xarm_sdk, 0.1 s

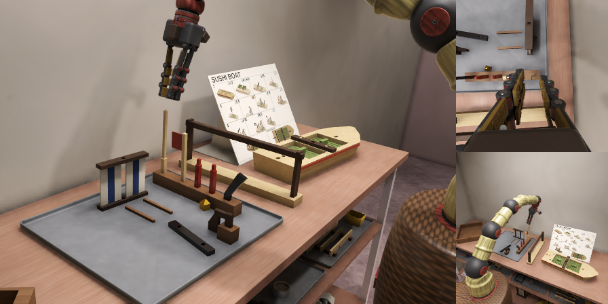R 812 -70 272, 4 30 -95, 99 -16 -1, 25. Camera 132 919 562, 42 -84 -35, -88 -47 8
arm.set_servo_cartesian([812.2, -70.3, 272.1, -179.7, -17.7, 80.8])
arm.set_gripper_position(162)

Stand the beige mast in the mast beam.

arm.set_servo_cartesian([816.0, -64.9, 263.3, -180.0, -17.7, 80.9])
